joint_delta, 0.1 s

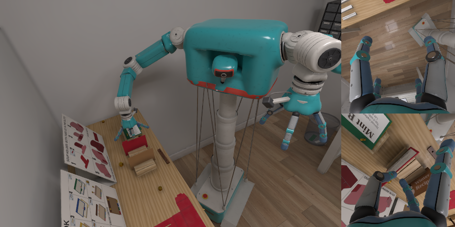R joints 37 57 -53 91 65 -78 -26, 438 -367 145, 0 -1 -100, 46 89 -1, 12, tips 0 -13 123, 95 0 110, 0 13 123, -95 0 110. L joints 67 74 -42 110 -80 107 -38, 410 336 472, 0 0 -100, 0 -100 0, 126, tips 0 73 123, 73 0 123, 0 -73 123, -73 0 123. Torso joints 662. Base. Camera 901 337 851, -61 -53 -59, -59 80 -11

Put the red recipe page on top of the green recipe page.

R498496498494497504498501t500500500i501500499m500500500r497500497 B500500500
